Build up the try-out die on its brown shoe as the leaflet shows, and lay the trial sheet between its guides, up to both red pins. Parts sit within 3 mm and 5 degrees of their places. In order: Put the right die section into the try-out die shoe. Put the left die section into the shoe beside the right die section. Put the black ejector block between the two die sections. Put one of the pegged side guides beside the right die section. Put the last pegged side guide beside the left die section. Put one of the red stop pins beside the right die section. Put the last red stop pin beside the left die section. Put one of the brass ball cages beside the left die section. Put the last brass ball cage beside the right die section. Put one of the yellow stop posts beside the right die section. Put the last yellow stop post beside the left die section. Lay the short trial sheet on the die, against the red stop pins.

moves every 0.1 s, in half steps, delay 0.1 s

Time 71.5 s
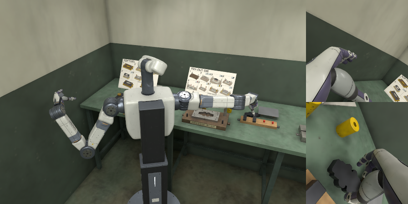C529 R696760655537593495513500599047t515504625i515589626m506543575r490541566l478539560e629686574 L353679595538523590586528457096t515512623i521394624m504394625r487393622l472396602e388752543

R500520500t500508500i500492500m500500498r500500499l501501499
R500506500t500502500i500498500m500500499r500499500l501500500
Rt500510500i500491500m500500499r500500499l500500499
Rt500498500i500502500m500500501r500500501l500500501
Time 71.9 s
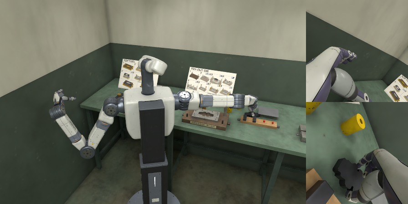C529 R696762655537593495513500599039t515510625i515584626m506543573r490540566l479539559e629686575 L353679595538523590586528457096t515512623i521394624m504394625r487393622l472396602e388752543

hold
Rt500509499i500491499m500500499r500500499l500500499
Rt501523497i502477497m500500497r500500497l500500497
Rt502531494i503469494m500500497l501500497
R500496500m500500497r500500497l501501497
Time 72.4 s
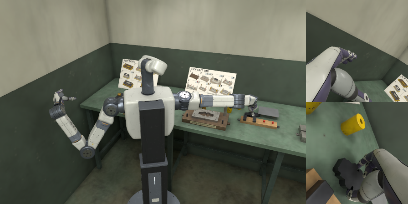C529 R696762655537593495513500599036t515511625i515582625m506543571r490540564l479539557e629686575 L353679595538523590586528457096t515512623i521394624m504394625r487393622l472396602e388752543

R500480500t502533493i503467492m500500497r500500497
R499456501m500500497r500500497l500500498
R496422501m500500497r500500497l500500498
R492392500501496499500m500500497l500500498
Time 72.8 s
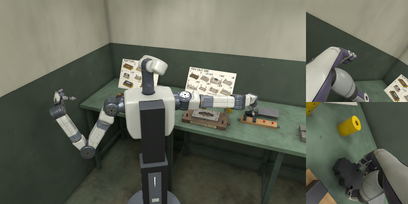C529 R696757655537593495513500599036t517512625i516582625m506543568r490540561l479540555e629686573 L354679596538524590586528457096t515512623i521394624m504394625r487393622l472396602e388752543

R486378497501490499500t500532493m500500497r500501497l500501498
R479376495500484500500
R469392494500474500500m500501498l500501498
R458408494500466500500m500501498r499501498
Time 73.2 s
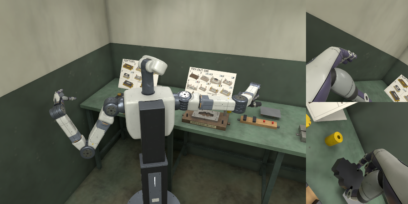C529 R692731654537593500502499600036t517512625i515582625m506544565r491541558l478541552e629686564 L353679596538524590586528457096t515512623i521394624m504394625r487393622l472396602e388752543

R453434492500462500500
R451454495500460500500
R452474494500458500500t499532493r500502499l500501499
R451484495500458500500
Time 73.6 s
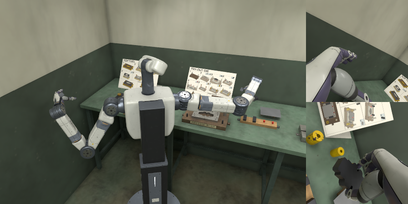C529 R683722653536593510473500596036t517512625i515582625m506545563r490542556l478541551e628687560 L353679596538524590586528457096t515512623i521394624m504394625r487393622l472396602e388752543

R451492492500460500500
R452492494501460501500
R451492492501460501500
R452492494500460500500
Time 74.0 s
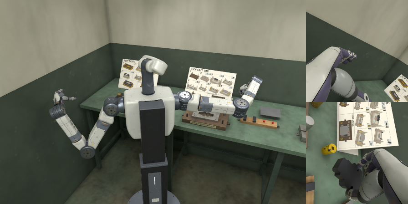C529 R673721652532592521446500584036t516512625i515582625m506545563r490543555l478542550e628689558 L353679596538524590586528457096t515512623i521394624m504394625r487393622l472396602e388752543

R453494492499460501500
R452492494499460501500
R452492494501460501500
R453492492501462501500
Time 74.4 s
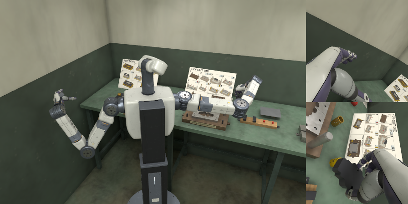C529 R663721651525593529424500565036t516512625i515582625m506545563r490543555l478542550e628689558 L353679596538524590586528457096t515512623i521394624m504394625r487393622l472396602e388752543

R453494492500460500500
R453492492500460500500
R453492492499460501500
R455492494499462501500e501504516
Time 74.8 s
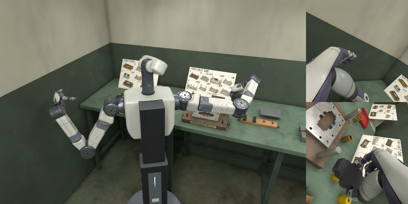C529 R654720650516592534410500544036t516512625i515582625m506545563r490543555l478542550e628689559 L353679596538524590586528457096t515512623i521394624m504394625r487393622l472396602e388752543

R455492494500462500500
R455492494500460500500
R455494491500460500500
R455492494500462500500
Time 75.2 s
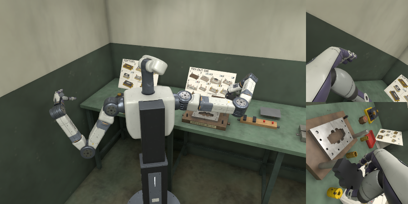C529 R643720649505592538401500512036t516512625i515582625m506545563r490543555l478542550e628689562 L353679596538524590586528457096t515512623i521394624m504394625r487393622l472396602e388752543

R455492494500460500500
R455494494499460501500
R455498494499462501500
R455500494500462500500
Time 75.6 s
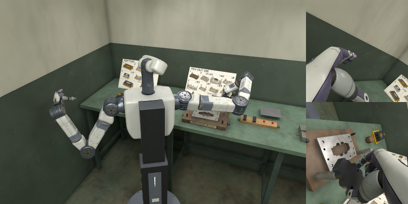C529 R634720648494593537401500483036t516512625i515582625m506545563r490543555l478542550e629687565 L353679596538524590586528457096t515512623i521394624m504394625r487393622l472396602e388752543

R458506494500462500500
R459514495500462500500
R469522497500472500500
R480526497500484500500
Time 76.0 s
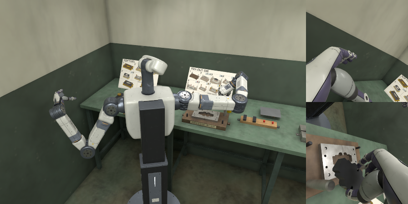C529 R625724647485593535409500459036t515512625i515582625m506545563r490543555l478542550e629686568 L353679596538524590586528457096t515512623i521394624m504394625r487393622l472396602e388752543

R492516497500494500500
R497502497500498500500
hold
hold
